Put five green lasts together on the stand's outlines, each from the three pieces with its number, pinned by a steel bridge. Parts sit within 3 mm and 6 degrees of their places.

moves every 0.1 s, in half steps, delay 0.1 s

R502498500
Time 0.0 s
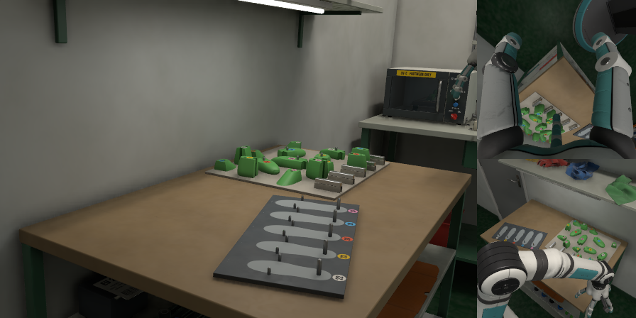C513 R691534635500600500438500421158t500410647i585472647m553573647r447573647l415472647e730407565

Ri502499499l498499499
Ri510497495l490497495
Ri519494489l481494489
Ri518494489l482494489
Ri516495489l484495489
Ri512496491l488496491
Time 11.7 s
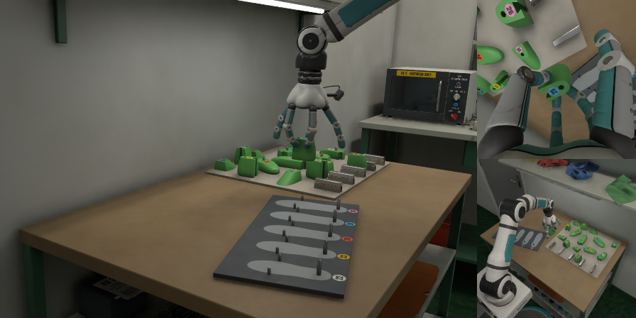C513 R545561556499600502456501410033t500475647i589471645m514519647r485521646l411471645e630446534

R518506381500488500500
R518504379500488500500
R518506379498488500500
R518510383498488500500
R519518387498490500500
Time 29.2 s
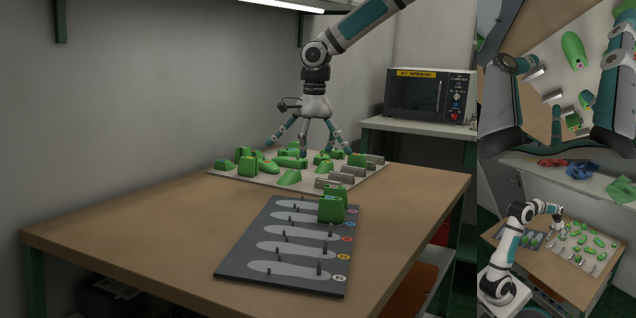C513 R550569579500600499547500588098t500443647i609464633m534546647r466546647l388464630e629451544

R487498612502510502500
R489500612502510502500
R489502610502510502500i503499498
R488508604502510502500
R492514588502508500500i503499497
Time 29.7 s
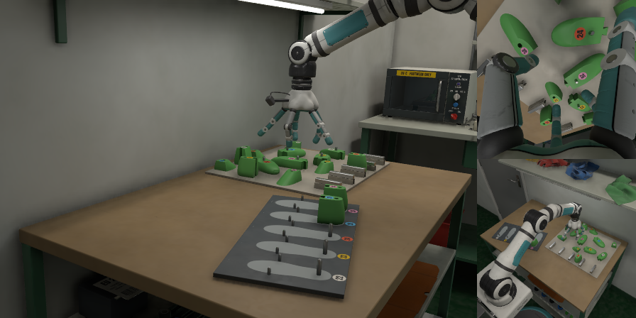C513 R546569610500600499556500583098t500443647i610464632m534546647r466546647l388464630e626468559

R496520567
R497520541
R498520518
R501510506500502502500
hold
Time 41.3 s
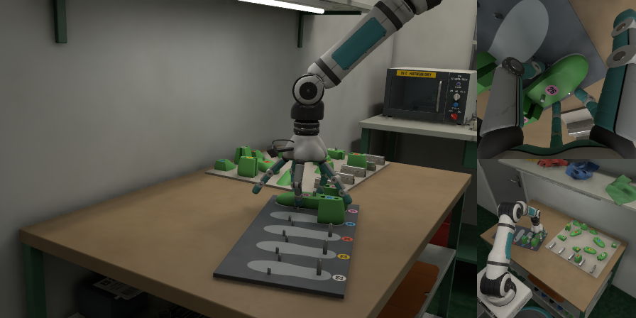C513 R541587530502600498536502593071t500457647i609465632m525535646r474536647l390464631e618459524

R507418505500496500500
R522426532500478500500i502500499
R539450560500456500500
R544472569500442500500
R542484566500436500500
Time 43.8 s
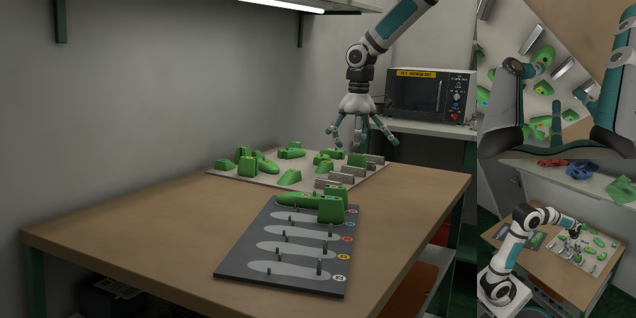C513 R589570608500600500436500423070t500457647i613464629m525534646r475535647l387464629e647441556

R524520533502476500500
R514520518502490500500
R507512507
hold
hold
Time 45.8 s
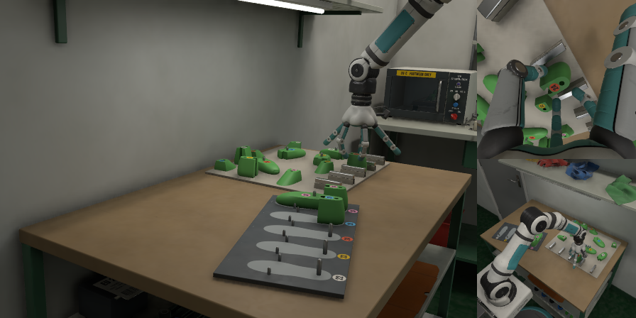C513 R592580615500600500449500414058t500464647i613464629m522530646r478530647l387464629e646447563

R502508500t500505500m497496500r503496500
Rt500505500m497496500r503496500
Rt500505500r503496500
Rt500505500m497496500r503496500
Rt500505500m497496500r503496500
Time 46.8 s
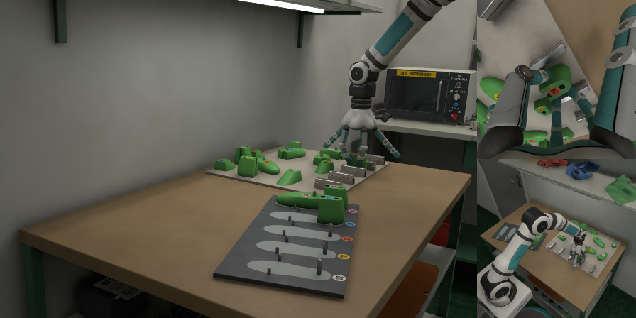C513 R592582615500600500449500414036t500473646i613464629m513519647r484522647l387464629e645448564

Rt500503499m499498499r502496499
Rt500507497i497501502m498496497r504494498l503501502
Rt500509496i493502506m497495496r505493497l506502505
Rt500508497l506502505
R502494500i494502505r502495498l506502505
R502482500i494502505m498494497l506502505
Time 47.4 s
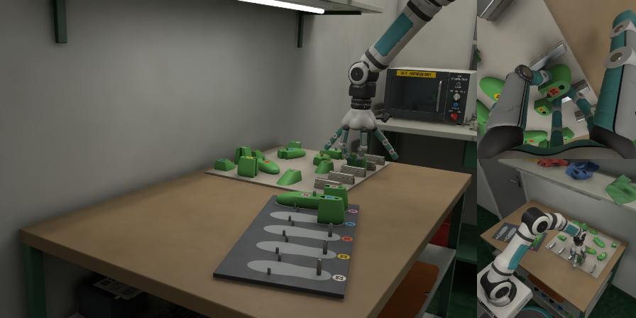C513 R592582615500600500449500414032t500474646i607466634m512518646r487520646l393465634e645448564

R502464498i494502505r501494498l506502504
R499438490t500508497i494502504l506502504
R493422477l507502504
R481432440500498500500m499494498l507502504
R469456405500494500500i496501502l507502504
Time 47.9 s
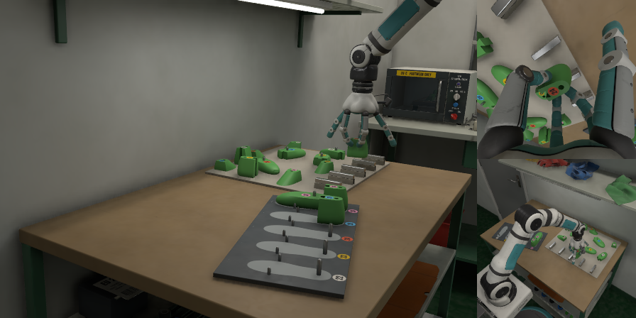C513 R591568611500600500449500414031t500474646i598468641m512518646r487519646l402468641e649442558

R461476390500494500500i495501503l507502504
R460488386498494500500i494502503m499493497
R460494386498494500500
R461496388498494500500
R461496388498492500500t500509496i497501501m500493498
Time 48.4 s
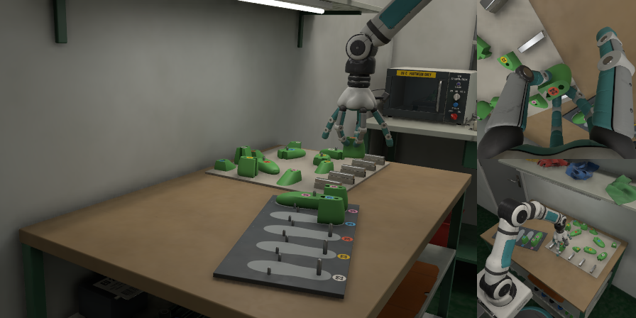C513 R580564580500600501454501411031t500474646i592470644m512518646r487519646l410471645e648434543

R461498388498492500500
R461496388498494500500
R463496388498494500500
R463496388498492500500
R461496388498492502500r500494498
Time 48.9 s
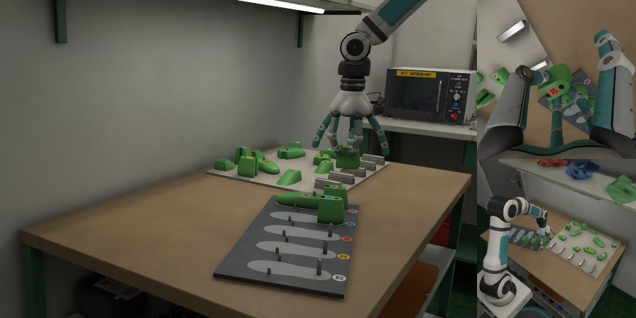C513 R569563548501600500460500408031t500474646i589471645m513517646r487520646l410471645e644433530

R461496388500494502500
R461496388500494500500
R461496388498494500500
R461496388498494500500
R463496388498492500500
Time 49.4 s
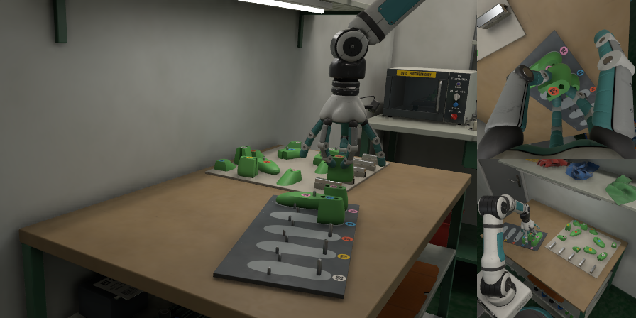C513 R558563517501600501466501406031t500474646i589471645m513517646r487520646l410471645e638436517

R463496388498492502500
R463502390498494502500m500493497r499493498
R464510396498494500500
R472526419
R481536444
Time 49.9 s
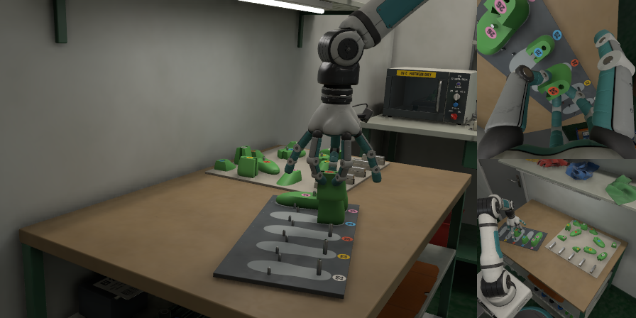C513 R547565486501600500472500404031t500474646i589471645m513517646r486519646l410471645e631444504

R493534473
R499526494
R504514502
hold
hold
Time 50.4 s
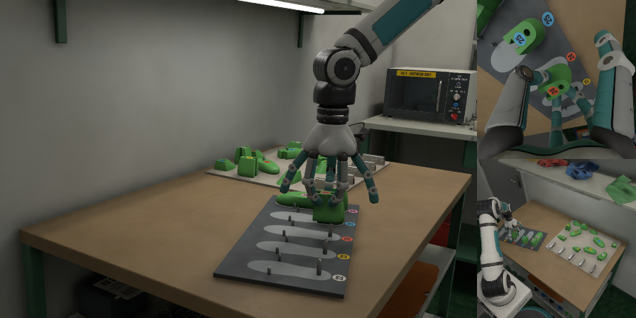C513 R545572481500600500472500404031t500474647i589471645m513517646r486519646l410471645e626450500

Rm501493498r498494499
hold
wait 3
R504496502
hold
hold
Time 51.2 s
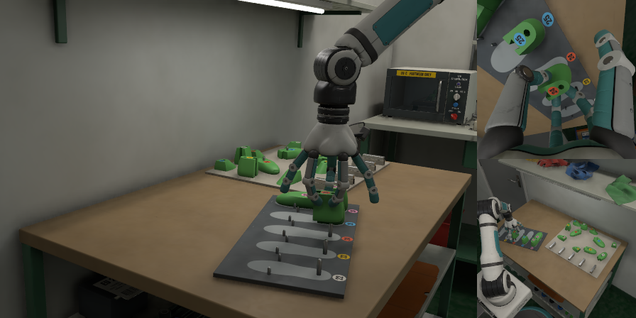C513 R545572481500600500472500404032t500474646i589471645m513517646r486519646l410471645e626450500

R502498502
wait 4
R504500500502498504500
R504504498503496506500
R504506498502498504500
R502508500
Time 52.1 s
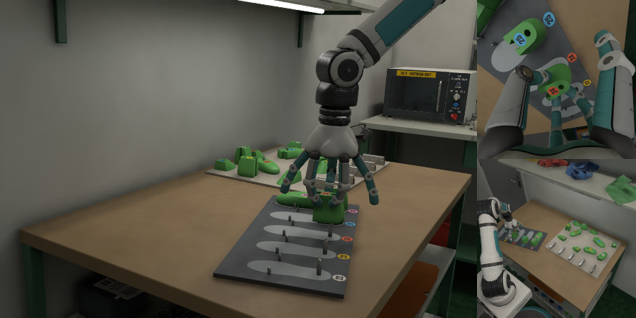C513 R545573481498600501473500404032t500474646i589471645m513517646r486519646l410471645e626449500

R502510502
R502506502
R502502500
R504500500
hold
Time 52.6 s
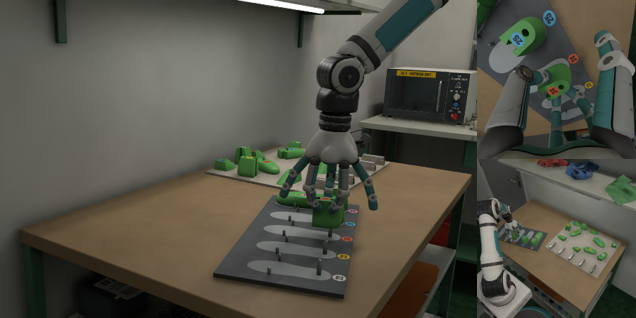C513 R545576481498600501473501404032t500474646i589471645m513517646r486519646l410471645e625451499

hold
hold
R502504500
R504514500t501510495
R504522500
R504526500
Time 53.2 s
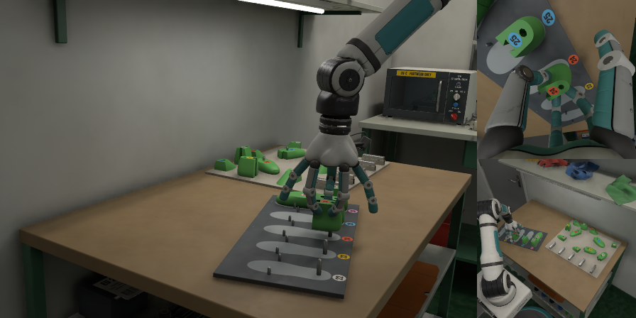C513 R545578481498600501473501404032t500474646i589471645m513517646r486519646l410471645e625451499

R502516502
R502504502
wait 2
Rt500505498m500497499r500497499
R502496500t500501500m500500501r501500500
Rt500499500m501500500r500501500
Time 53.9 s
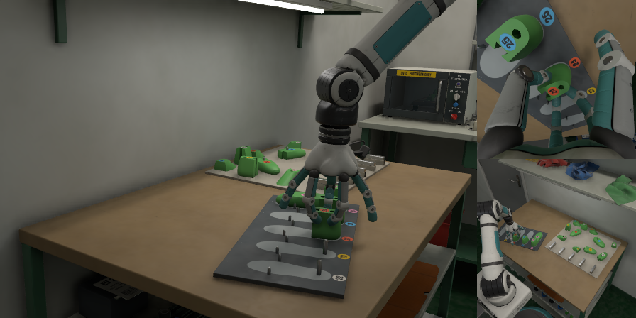C513 R545582481498600501473501404032t500474646i589471645m513518646r486519646l410471645e623454499

R504496500m501501500r499501500
Rt500499499
Rm501501500r498501500
Rt500495500i502499499m503504500r496504500l499500499
Rt500494500i511496494m506508500r495506500l488496493
Ri516495491l485495491
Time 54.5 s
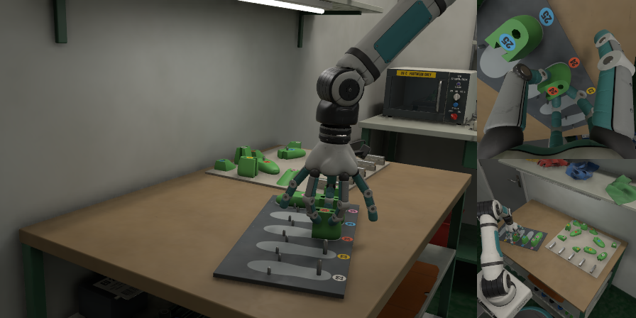C513 R545581481498600501473501404038t500471646i589471645m514520647r484521647l410471645e623453499

Rt500499500i515495490l485495490
R502496502i512496491r499502500l488496491
R502484502t500497500i509497493m503504500r498504500l491497493
R502468504t500493500i506498495m505506500r496506500l494498495
R503452522500496500500t500490500i503499497m506508500r494508500
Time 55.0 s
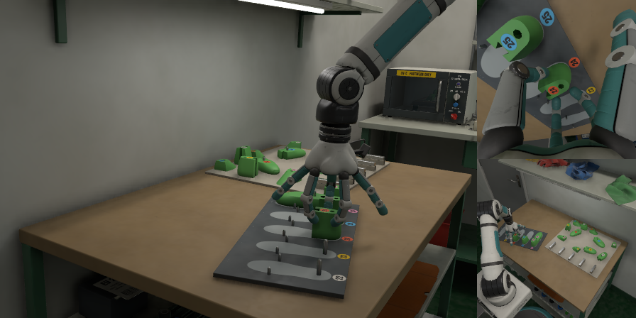C513 R545580481498600501473501404052t500466646i609464632m520527647r480527647l390464632e624453499

R501446546500490500500t500489500m507509500r493509500
R499456579500478500500t500491500m505508500r494508500
R498474603500466498500
R499488613500462498500m502503500
R499494615502460500500
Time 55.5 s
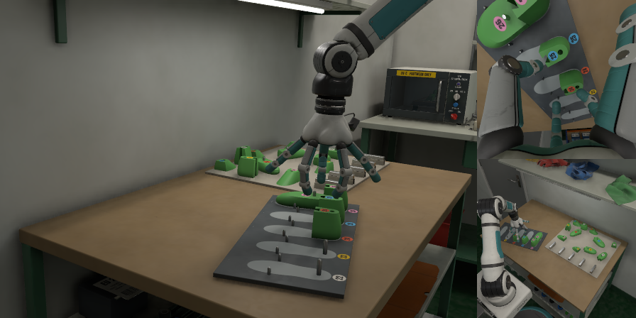C513 R545569497498600501489500401080t500452646i612464629m528539647r472539647l388463630e628446508

R499496615502458500500
R499496615502458498500
R497496615502460498500
R497498613500460500500
R499498613500460500500
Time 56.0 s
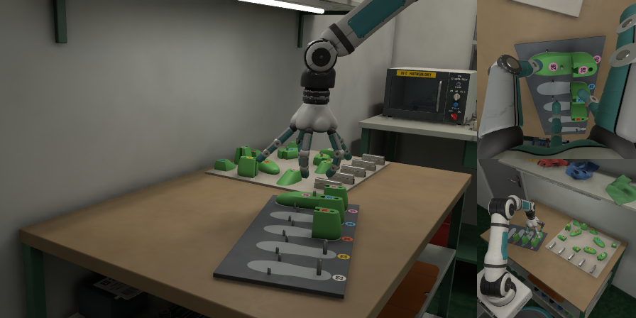C513 R543569529499600500529501404082t500451646i612464629m529540647r471539647l388463630e627447522

R499498615502460500500
R499496615502458500500
R499498613500458500500
R499502611500460500500
R499506609502462500500
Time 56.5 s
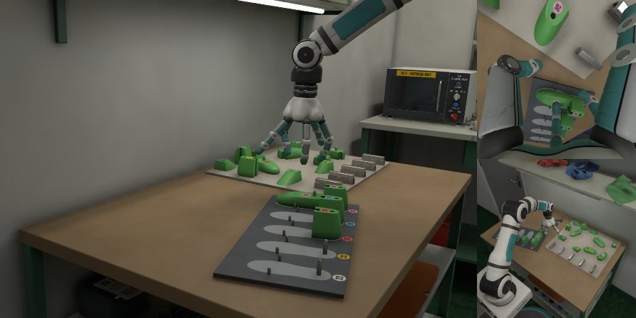C513 R542569561500600500564500423082t500451646i612464629m529540647r471540647l388463630e625452536

R499512593502470500500
R500518572500480500500
R501522546500490500500
R503520524
R503512508
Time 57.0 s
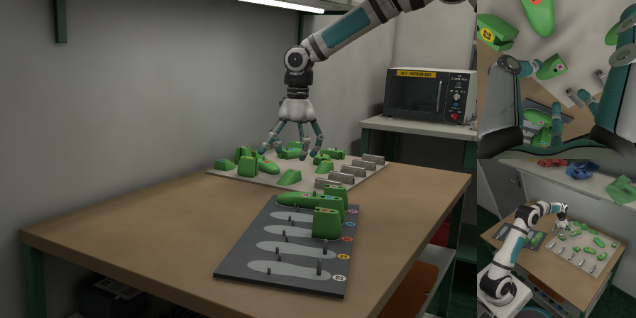C513 R541573583501600499580499441082t500451646i612464629m529540647r471540647l388463630e623462547

R502502502
hold
hold
R502506500t500501500m499499500r501499500
R502518502t500504500m497496500r503496500
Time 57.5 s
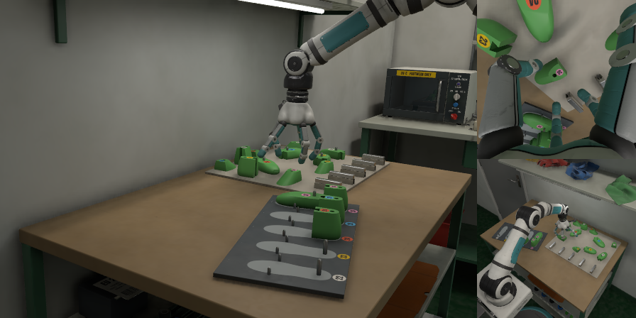C513 R541575584500600500580500440082t500451646i612464629m529540647r471539647l388463630e622463548

R502530502
R502538500t500504500m497496500r503496500
R502542500t500504500m497496500r503496500
R504542500t500504500m497496500r503496500
R504532500t500504500m497496500r503496500
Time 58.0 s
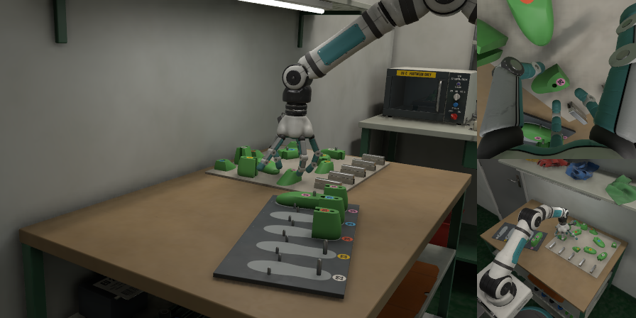C513 R541585584501600500580499440069t500457646i612464629m525534647r475534647l388463630e620468549

R502522500t500504500m497496500r503496500
Rt500504500m497496500r503496500
R504502502t500504500m497496500r503496500
Rt500504500m497496500r503496500
Rt500504500m497496500r503496500
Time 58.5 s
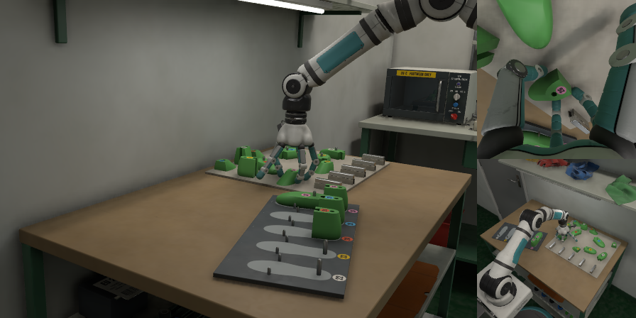C513 R541590584500600500580499440055t500463646i612464629m521529647r479528647l388463630e619471550

R502496500t500504500m497496500r503496500
Rt500504500m497496500r503496500
R502498500t500504501m497496500r500500499
Rt500499500m499498499
Rt500503498i499500501m498497498r503496498
Rt500506497i497501503m497495497r505493498l502501502
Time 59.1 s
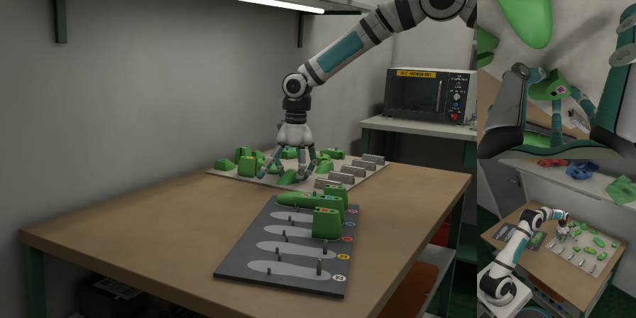C513 R541590584500600500580500440047t500467647i612464629m517524647r481526646l388463630e619471550

Rt500509496i494502505m496493497r506492497l506502505
Ri494502505r504493498l508502506
Ri495502504l498499498
Rt500508497l498499498
Rl498500498
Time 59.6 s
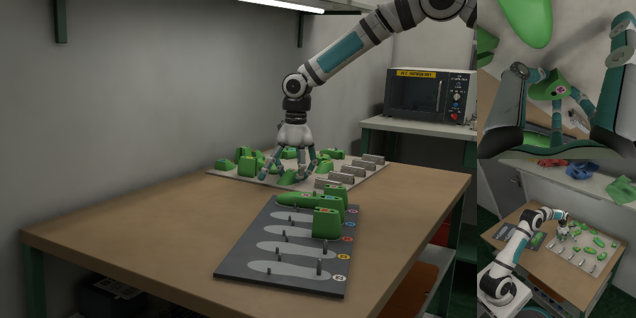C513 R541590584500600500580499440044t500468646i606466635m517523646r483524646l392464633e619471550

Rm497495498l498500498
Rl498500498
hold
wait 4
R502484502
R502466502
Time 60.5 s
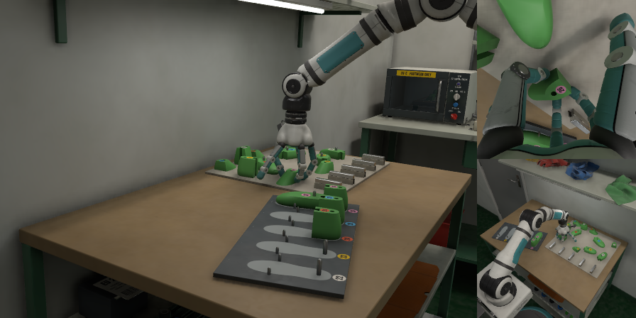C513 R541590584501600500580499440044t500468646i605466635m517523646r483524646l389464631e619471550

R504438500
R503418494500504500500
R506422465500520500500
R510440434500536500500
R510462416500548500500
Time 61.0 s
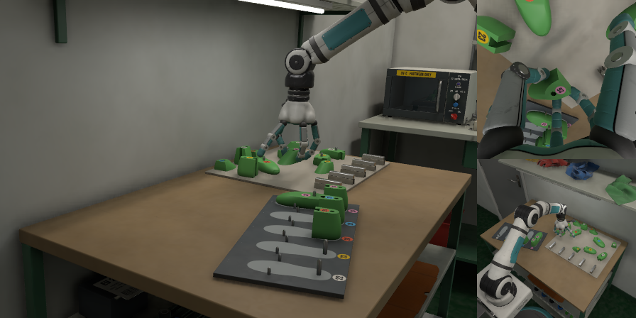C513 R541573579500600500573500432043t500468646i605466635m516523646r484524646l389464631e623461546

R511480408500556500500
R513490406498560500500
R511492408498560500500
R511494408498560500500
R511496406498560500500
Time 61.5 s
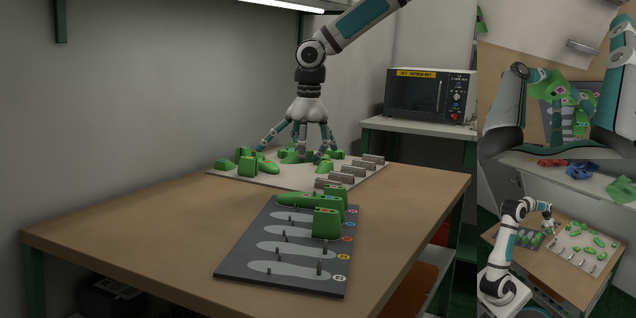C513 R544568554500600500527500404043t500468646i605466635m516523646r484524646l389464631e627450534

R513500408498558498500
R512506414498554500500
R509512426500546500500
R509516443500534500500
R506518463498520500500
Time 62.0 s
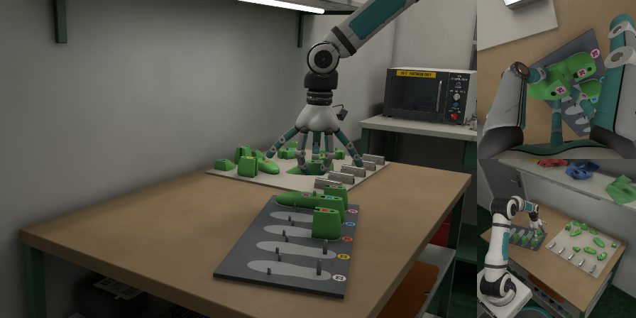C513 R547571530500600500478500402043t500468646i605466635m516523646r484524646l389464631e628446523

R506518483498510500500
R504510496
hold
hold
R504498500
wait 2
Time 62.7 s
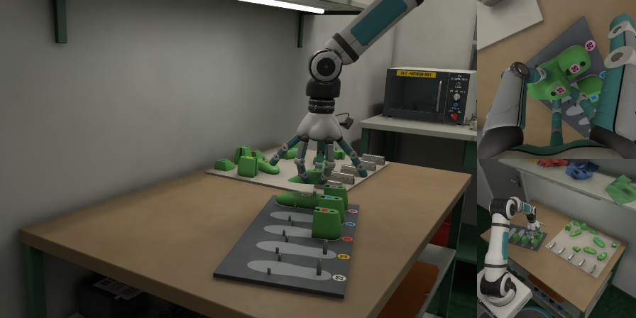C513 R547574526500600499471499404043t500468646i605466635m516523646r484524646l389464631e627447521

hold
hold
R504500500500498504500
R504504500499498508500
R504510500
R504516502500500502500
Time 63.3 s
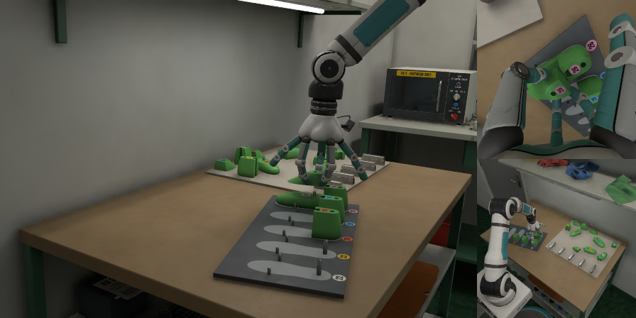C513 R547575526496600499472498404043t500468646i605466635m516523646r484524646l389464631e627446521

R504518500
R504516500
R504514500500500502500
R504514502
R504512502
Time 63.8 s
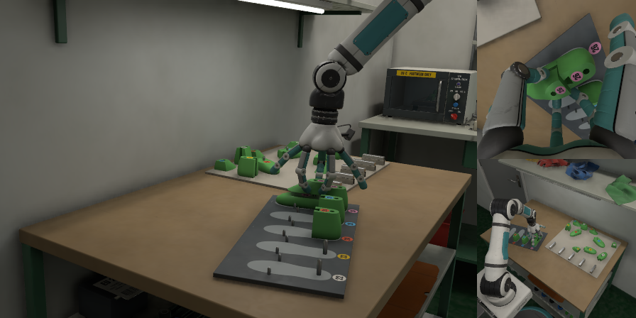C513 R548580526495600499472498404043t500468646i605466635m516523646r484524646l389464631e626448521

R502510500
R502506500
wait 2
Rt500506498m498496499r502495499l499499499
R502496502t500502499m499499499r501498499l500500499
Rt500499500m501500500r500501500l500501500
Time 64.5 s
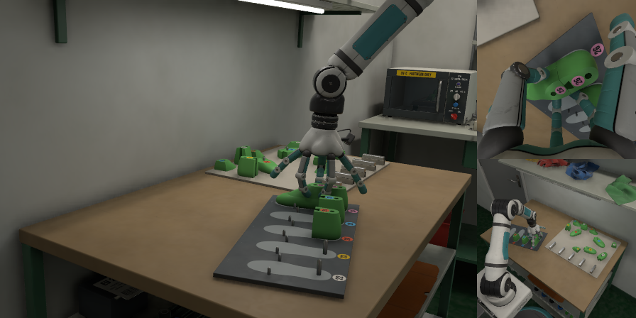C513 R548583526495600499472498404043t500468646i605466635m516523646r484524647l389464631e625449521

R502496500m501500500l500500501
Rt500499500m501501500r499501500
Rm501501500
Rt500497500m502503500r498502500
Rt500494500i502499498m505506500r495506500l500500499
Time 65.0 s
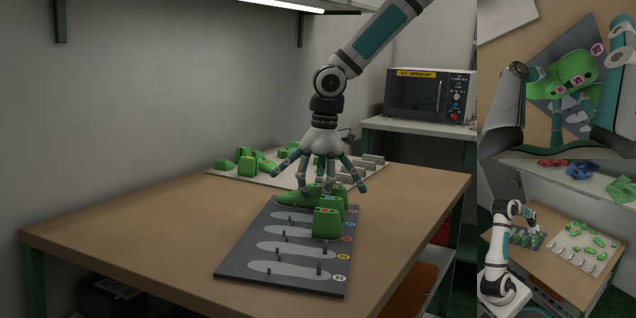C513 R548582526495600499472498404047t500466646i605466635m517525646r483525647l388464631e625449521

Ri505498496r495506500l498499498
Rt500497500i506498495l497499497
R504496502i505498496m502502500
R504484502t500497500i503499497m503504500r497503500l498499498
R502466504t500493500i502499498m505506500r495506500
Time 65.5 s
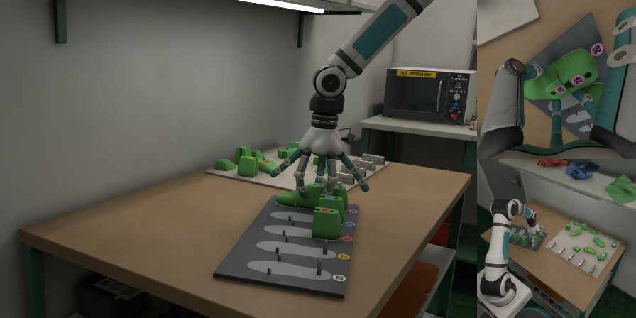C513 R548582526495600499472498404061t500461646i610464631m522531646r478531647l388464630e625449521

R496448521500504500500t500491501m506508501r494508500
R491438545500508500500t500491501m506508501r494508500
R481452579502516502500t500494500m504506500
R474472606504526502500
R471488616504530502500
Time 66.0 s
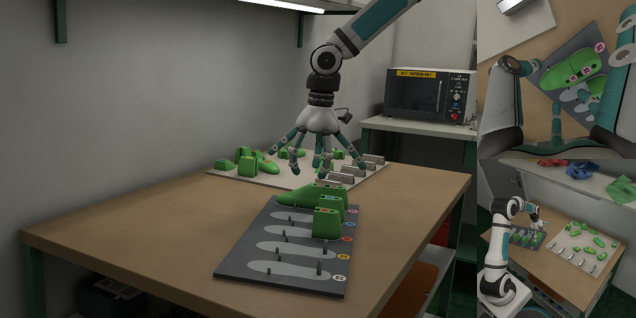C513 R545570536494600500466498406084t500450647i612463629m529540647r471540647l387463629e629445525

R470494618504530504500
R472498618504530504500
R472498618504530504500
R472496618504532504500
R472498618505532505500
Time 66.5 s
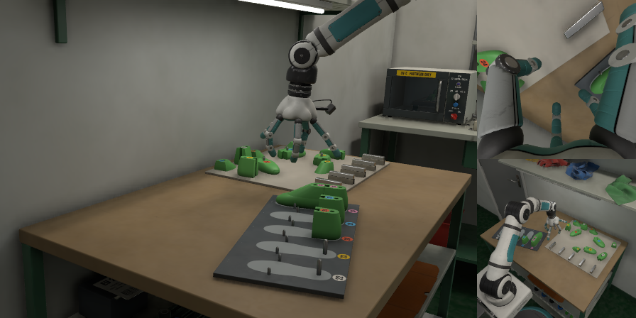C513 R536569569494600505440500420086t500448646i612463629m530542647r470541647l387463629e624455539

R471502616505530505500
R473506612505528505500
R477512597503522506500
R483518577502516504500
R490522550502510504500
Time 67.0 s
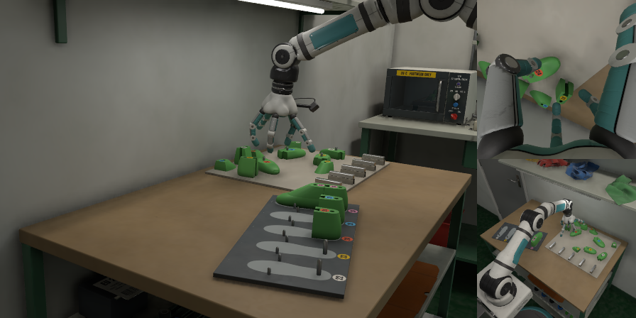C513 R527571602492599510420499440087t500448646i612463629m530542647r470541647l387463629e618477554

R495522525
R501512508502502502500
R502502502
hold
hold
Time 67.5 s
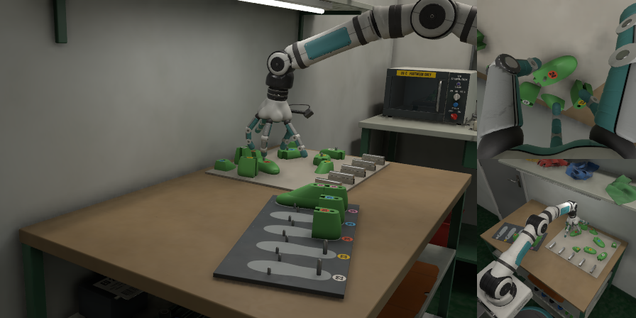C513 R525575607491599512418499443087t500448646i612463629m530542647r470541647l387463629e617481555

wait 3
R504506500t500503500m498497500r502497500
R504516500t500505500m497496500r503496500
R504526500m497496500r503496500
R502534500t500505500m497496500r503496500
R502540500t500505500m497496500r503496500
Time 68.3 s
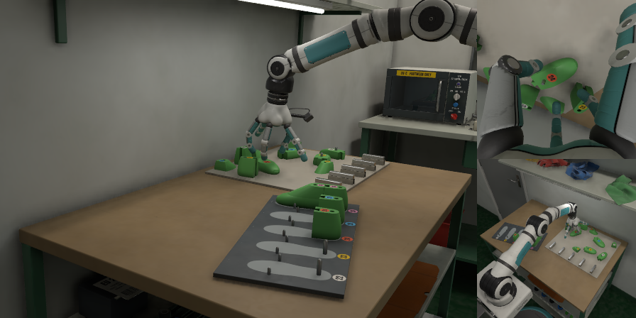C513 R525580607491599512418499443078t500453647i612463629m528538647r473538647l387463629e616485556

R504538500t500505500m497496500r503496500
R502528502t500505500m497496500r503496500
R502518502t500505500m497496500r503496500
R504508500t500505500m497496500r503496500
Rt500505500m497496500r503496500
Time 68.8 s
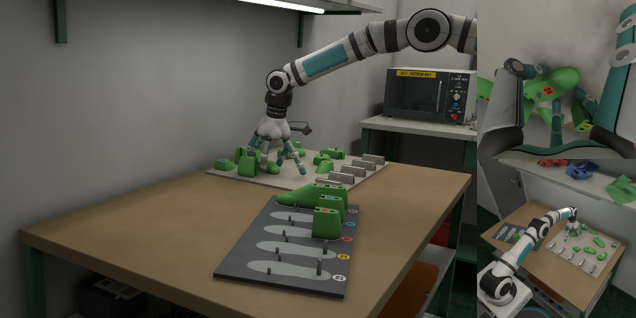C513 R525588607491599512418499443064t500460646i612463629m524533647r476532647l387463629e616489556

Rt500505500m497496500r503496500
Rt500505500m497496500r503496500
Rt500505500m497496500r503496500
Rt500499500m497496500r503495500
Rt500502499m499498499r501498499l501500500
